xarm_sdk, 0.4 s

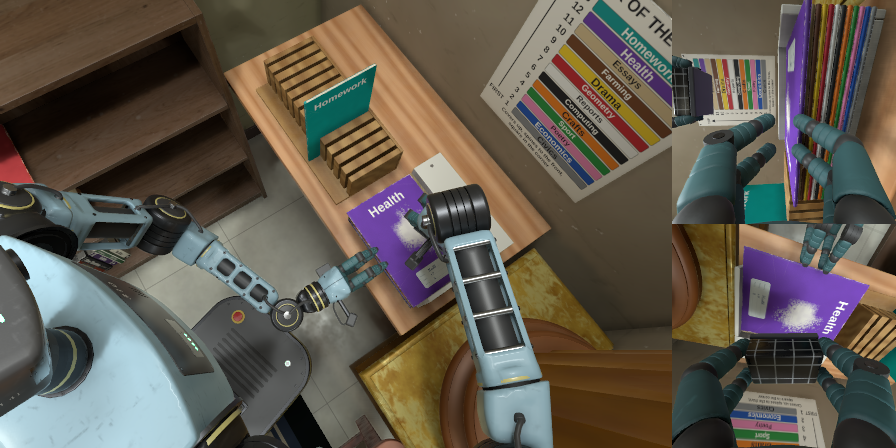R 547 -207 1034, 27 0 -96, 1 100 0, 67, tips 18 -41 132, 19 42 132, -19 42 132, -19 -41 132. L 463 -150 879, 95 -30 -7, -7 2 -100, 18, tips 18 17 131, 19 -17 131, -19 -17 131, -19 17 131. Base. Camera 246 -188 1724, 25 18 -95, 65 -76 3
right.set_servo_cartesian([546.8, -207.4, 1033.7, -180.0, 15.8, 179.4])
right.set_gripper_position(508)
right.move_thumb(18.0, -41.1, 131.5)
right.move_index(18.6, 41.9, 131.6)
right.move_middle(-18.6, 41.9, 131.7)
right.move_ring(-18.6, -41.1, 131.7)
left.set_servo_cartesian([462.7, -149.9, 878.7, -93.9, -0.3, -107.6])
left.set_gripper_position(136)
left.move_thumb(18.5, 17.1, 130.8)
left.move_index(18.6, -17.0, 131.2)
left.move_middle(-18.6, -16.5, 131.1)
left.move_ring(-18.6, 16.6, 130.5)
base.move(0.0, 0.0, 0.0)

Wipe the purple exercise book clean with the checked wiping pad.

right.set_servo_cartesian([546.2, -207.3, 1034.2, -180.0, 15.8, 179.4])
right.set_gripper_position(397)
right.move_thumb(17.9, -23.1, 129.5)
right.move_index(17.6, 10.0, 125.6)
right.move_middle(-17.6, 9.9, 125.7)
right.move_ring(-17.6, -10.3, 125.6)
left.set_servo_cartesian([474.4, -154.1, 878.8, -93.9, -0.3, -107.7])
left.set_gripper_position(137)
left.move_thumb(18.5, 17.2, 130.8)
left.move_index(18.6, -17.1, 131.2)
left.move_middle(-18.6, -16.9, 131.2)
left.move_ring(-18.6, 17.5, 131.5)
base.move(0.0, 0.1, 0.0)
